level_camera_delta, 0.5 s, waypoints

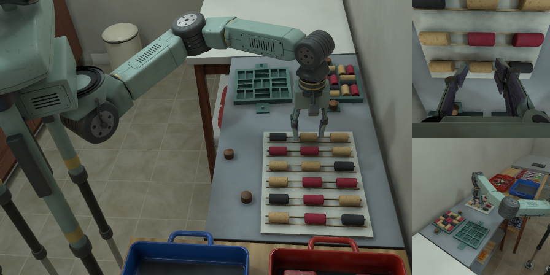R 192 751 838, 0 100 0, -99 0 11, 54. Base. Camera 795, -7 66 74, 99 11 0

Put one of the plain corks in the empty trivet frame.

R500500500500500500487 B500500500
